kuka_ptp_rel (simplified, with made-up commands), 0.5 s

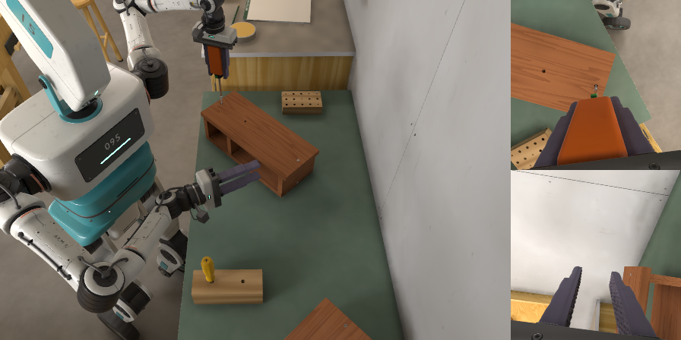R joints 77 7 -112 110 -36 -50 -157, 400 241 217, 48 88 0, 0 0 -100, 40. L joints 81 147 -57 133 -65 104 -85, 89 484 263, 1 0 -100, -97 -23 -1, 42. Torso joints 364. Base. Camera 838 -385 1180, -36 51 -78, 83 56 -1

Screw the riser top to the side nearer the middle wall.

L: PTP_REL {A1 0.89, A2 0.44, A3 -2.96, A4 1.25, A5 -2.04, A6 -1.57, A7 -0.20}
L: GRIP(31.7)
